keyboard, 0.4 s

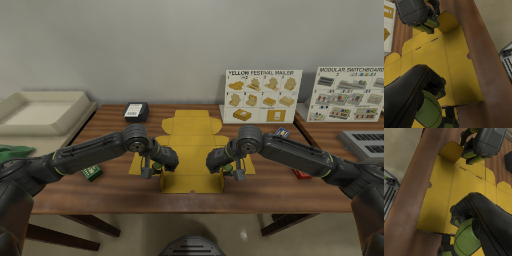R 105 517 263, 23 97 -7, -92 24 30, 6, tips 16 21 105, 21 42 63, 6 44 74, -10 40 67, -21 39 60. L -104 517 270, -24 97 -6, -92 -24 -31, 7, tips 15 -21 105, 21 -42 63, 6 -44 74, -10 -40 67, -21 -39 60. Base. Head 0 45. Camera 585, 0 71 71, 100 0 0

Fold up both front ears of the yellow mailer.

R> a39 f24 w1 L> d40 f24 w2
